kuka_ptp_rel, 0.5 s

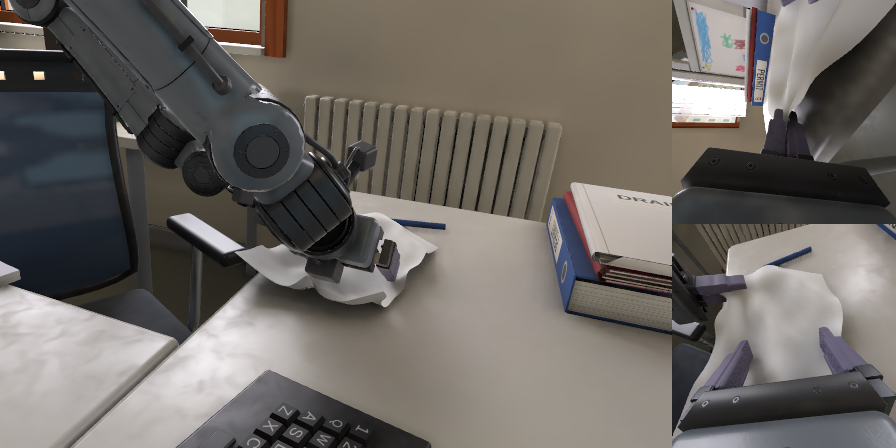R joints 50 8 -110 34 -4 32 -127, 535 20 20, 14 78 -61, 98 -18 0, 94. L joints -9 -7 -8 63 11 21 89, 493 160 20, 97 3 -26, -26 -1 -97, 6. Torso joints 529. Base. Camera 599 -557 291, -14 92 -36, 98 18 7

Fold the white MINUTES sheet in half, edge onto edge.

R: PTP_REL {A1 0.01, A2 0.12, A3 0.00, A4 0.10, A5 0.02, A6 0.01, A7 -0.02}
R: GRIP(94.0)
L: PTP_REL {A1 0.07, A2 -0.33, A3 -1.81, A4 -0.72, A5 3.47, A6 4.52, A7 -5.28}
L: GRIP(0.0)
